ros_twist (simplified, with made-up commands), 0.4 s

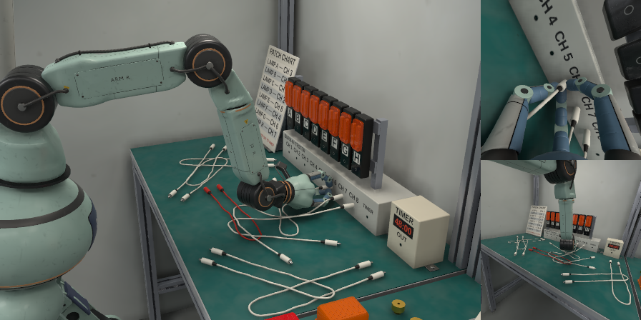R 683 -14 30, 93 26 -28, 37 -79 48, 3, tips 0 -9 144, 15 8 145, -1 2 143. Base. Camera 23 -1136 681, 32 86 -40, 94 -35 -2

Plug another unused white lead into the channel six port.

twist: {linear: {x: 0.000, y: 0.000, z: 0.000}, angular: {x: 0.00, y: 0.00, z: 0.00}}
gripper: {position: 0.000}
thumb: {thumb_x: 0.000, thumb_y: -0.056, thumb_z: 0.030}
index: {index_x: 0.063, index_y: 0.036, index_z: 0.048}
middle: {middle_x: -0.083, middle_y: 0.046, middle_z: 0.059}
cmd_vel: {linear: {x: -0.001, y: 0.000}, angular: {z: 0.000}}
